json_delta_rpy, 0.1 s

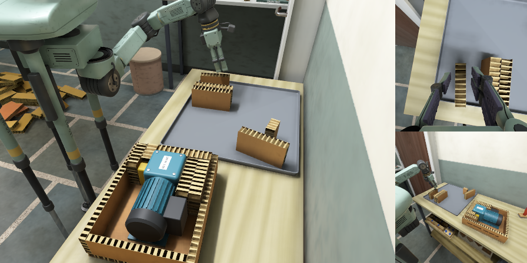R 682 124 1033, 31 -3 -95, -10 -99 0, 44. Base. Camera 630 -869 1490, -4 77 -63, 100 4 0

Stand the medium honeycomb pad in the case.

{}
